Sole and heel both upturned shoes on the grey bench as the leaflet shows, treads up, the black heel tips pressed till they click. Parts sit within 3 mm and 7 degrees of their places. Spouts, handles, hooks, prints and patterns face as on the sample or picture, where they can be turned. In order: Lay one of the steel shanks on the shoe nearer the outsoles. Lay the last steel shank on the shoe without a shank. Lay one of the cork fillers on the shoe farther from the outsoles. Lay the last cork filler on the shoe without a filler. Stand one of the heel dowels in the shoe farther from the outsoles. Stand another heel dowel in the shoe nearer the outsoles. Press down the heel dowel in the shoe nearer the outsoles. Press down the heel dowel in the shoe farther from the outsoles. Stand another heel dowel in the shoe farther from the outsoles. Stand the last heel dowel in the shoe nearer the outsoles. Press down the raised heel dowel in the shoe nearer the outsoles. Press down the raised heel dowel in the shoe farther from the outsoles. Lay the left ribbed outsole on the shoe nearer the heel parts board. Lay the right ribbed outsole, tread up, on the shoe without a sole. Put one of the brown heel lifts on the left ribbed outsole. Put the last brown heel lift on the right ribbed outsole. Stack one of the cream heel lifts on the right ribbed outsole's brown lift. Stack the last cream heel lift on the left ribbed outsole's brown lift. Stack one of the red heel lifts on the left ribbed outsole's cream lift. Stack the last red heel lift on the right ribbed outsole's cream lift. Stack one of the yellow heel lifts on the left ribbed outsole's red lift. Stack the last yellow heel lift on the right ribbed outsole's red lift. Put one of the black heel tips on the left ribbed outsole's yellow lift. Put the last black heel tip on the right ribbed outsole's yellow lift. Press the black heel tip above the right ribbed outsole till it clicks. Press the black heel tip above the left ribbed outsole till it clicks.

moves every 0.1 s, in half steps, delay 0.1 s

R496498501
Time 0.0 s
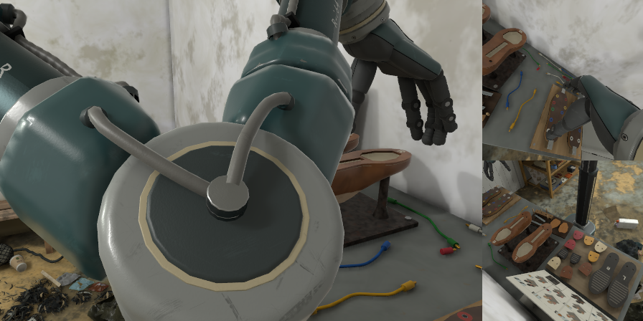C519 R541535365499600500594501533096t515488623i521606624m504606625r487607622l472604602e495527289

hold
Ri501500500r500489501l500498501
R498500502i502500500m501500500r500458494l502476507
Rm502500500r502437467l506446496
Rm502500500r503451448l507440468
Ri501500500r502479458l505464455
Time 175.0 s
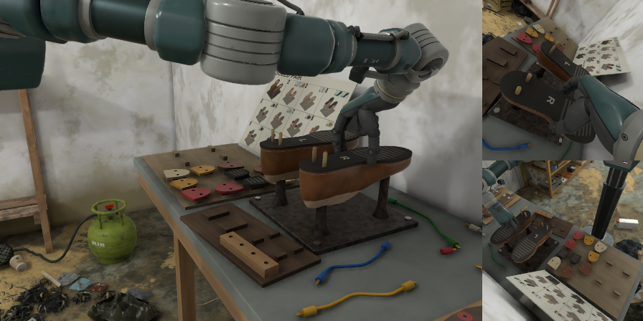C519 R555564437500600499457501590074t515503624i524590625m506593625r490542558l478541552e498506378

Rm501500500r500499502l501498503
Rm500499500r500500502l501498503
Rr500500502l500500502
Rl500500502
R496494501r500500502l500500502
R496486501r500500502
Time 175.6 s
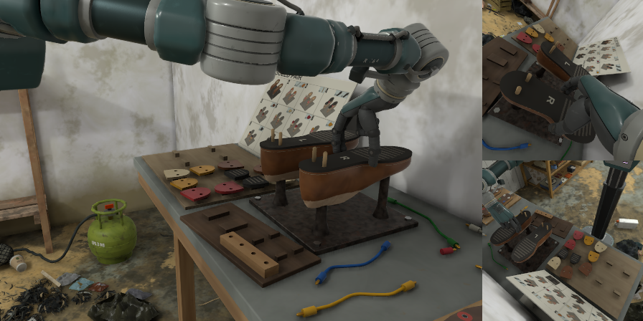C519 R555563437500600499457501590079t515500624i524594625m506594625r490541564l479539558e498506378

R496480501
R496480501r500499501l500501501
R496484501r500499501
hold
R496496501
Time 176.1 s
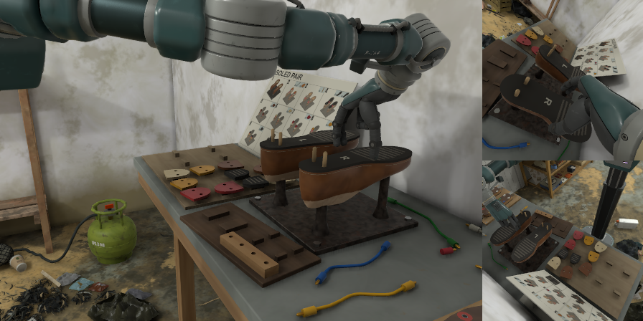C519 R555560437500600499457501590079t515500624i524594625m506594625r490540566l478539559e498505378

hold
hold
R496488501t500505500i500495500m500495500e503488504
R494476503t500506500i500497500m500497500
R486462515500500500500t500503500i500498500
R475456531t500504500i500497500m500498500
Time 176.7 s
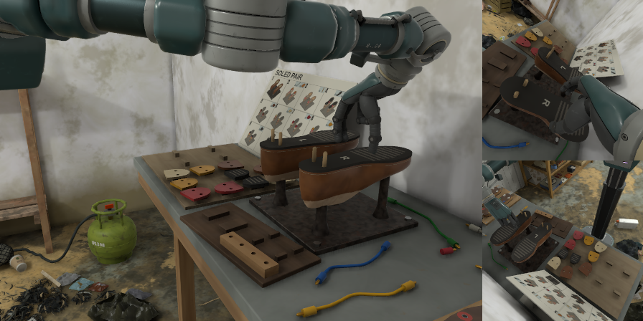C519 R554557438500600499457501590072t515504624i524591625m506591625r490540566l478539559e498503377

R457460556500502500500t499500500i500498500
R440474577i500499500
R430486589500502500500t500499500e504498510
R427496594500502500500e505500517
R427502596500504500500e506504525
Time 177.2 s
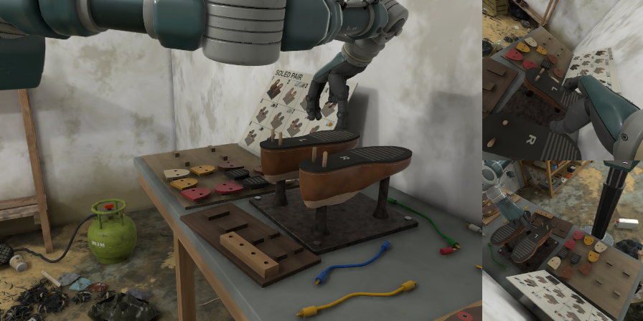C519 R542549455500600499458501591069t515505624i524589625m506589625r490540566l478539559e499501377

R427508596e505508530
R429512593502504500500e509508539
R429516593502504500500e507510543
R429522593500504500500e507512552
R429526593500504500500e506512558
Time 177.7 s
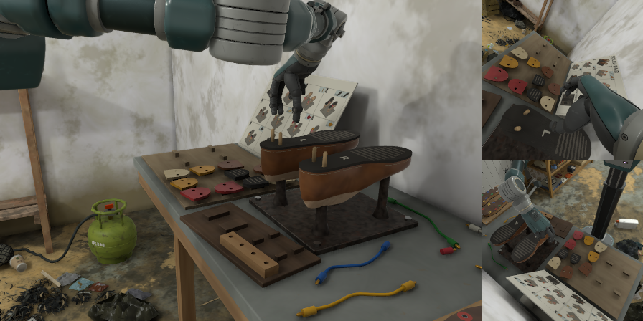C519 R523553480500600499461501592069t515505624i524589625m506589625r490540566l478539559e500502385

R430530591502504500500e504512560
R432534589502504500500
R434542587502504500500
R436548586500504500500
R439558582500504500500
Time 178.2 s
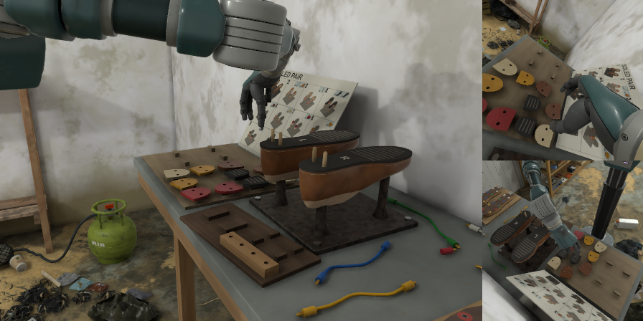C519 R506562504500600499464501593069t515505624i524589625m506589625r490540566l478539559e501506402

R442566575502504500500e486530569
R450580563502504500500
R460586552
R473584533500502500500
R485570519
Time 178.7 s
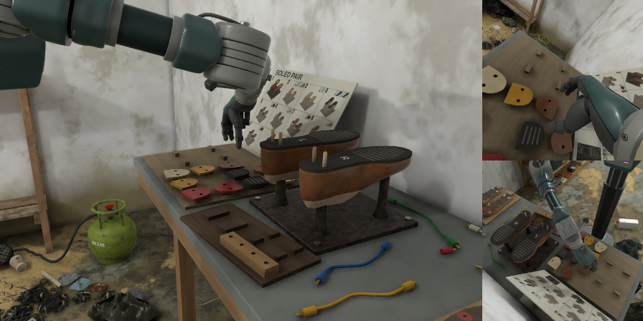C519 R493584522499600499467501594069t515505624i524589625m506589625r490540566l478539559e495517421

R493550507
R496530503
R498512500
hold
hold
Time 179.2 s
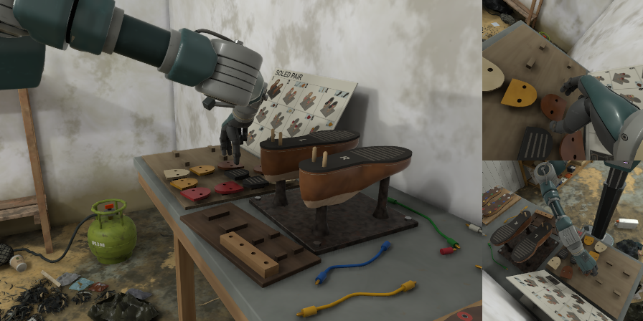C519 R492592523499600499467501595069t515505624i524589625m506589625r490540566l478539559e493522423

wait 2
R496510501
R496522501e495508507
R496528501
R498524500
R496516499
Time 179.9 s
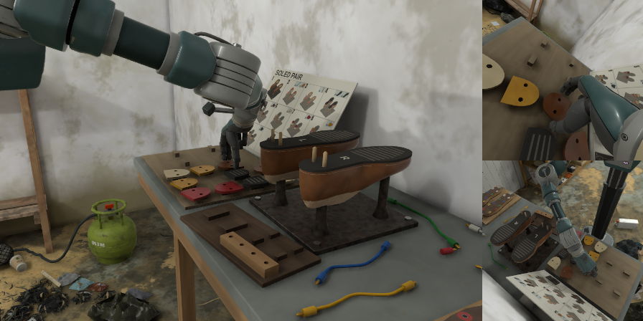C519 R492597523499600499467501594069t515505624i524589625m506589625r490540566l478539559e492524424

hold
R498500500
hold
Rt500504500i500497500m500497500
Rt500506500i500494500m500495500
Rt500506500m500495500
Rt500505500i500495500m500495500
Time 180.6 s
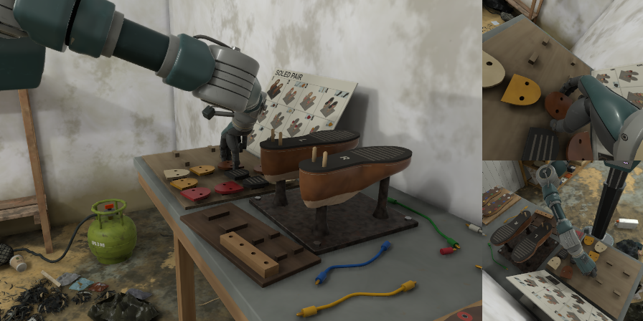C519 R492598523499600499467501595061t515509624i524585625m506585625r490540566l478539559e492525424

Rt499500500i500495500m500495500
Rt500503500i500499500m500499500
Rt500508500i500498500m500499500r500501498l501500498
Rt501509500i500499500r500500497
Rt501508500i499497500m500497500r500500497l501500497
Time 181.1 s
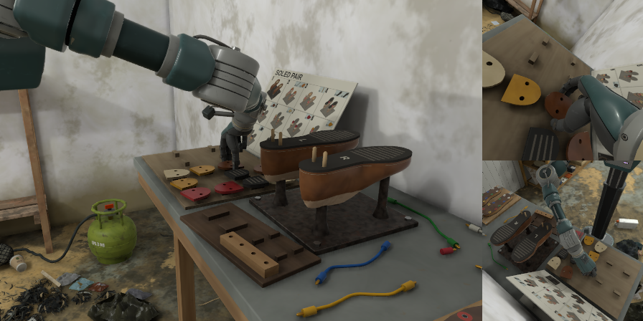C519 R492598523499600499467501595058t515510624i524583625m506584625r490540564l479539558e492525424

Rr500500497
R498496500m500496499r500500497l500500498
R498488500i500496500r500500497l500500498
R498476498
R501456494t500507500r500501498l500501498
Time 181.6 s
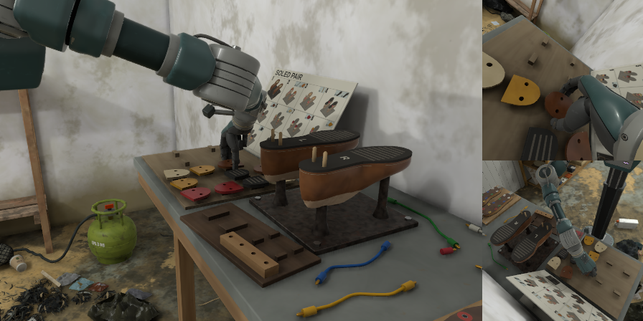C519 R492596523499600499467501595058t516510624i524583625m506584625r490540560l479539555e492524424

R504434485
R510418466500498500500e525454459
R519410446500496500500e529448442
R527408430500496500500
R530414424500494500500
